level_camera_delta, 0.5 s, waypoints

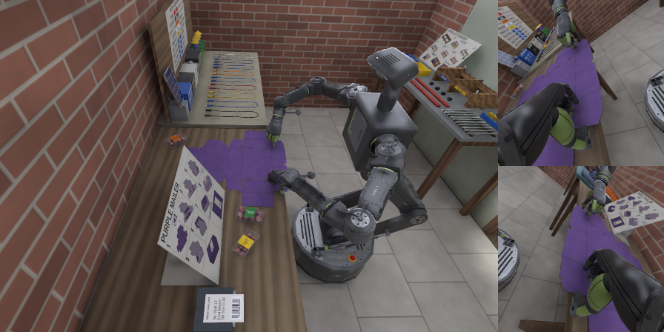R 181 898 1148, -4 100 -8, -27 -9 -96, 31, tips 15 14 108, 16 77 108, 6 43 75, -9 41 66, -21 39 59. L 173 899 822, -2 100 8, 23 8 -97, 30, tips 16 -15 108, 16 -77 107, 6 -44 74, -10 -40 66, -21 -39 60. Base. Camera 905, 3 68 73, 100 -4 0

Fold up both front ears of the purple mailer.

R522477472496503500483t503507496i500500500m500500500r500500499l500500500 L515477498503502500484t502495497i500500500m500500500r500500500l500500500
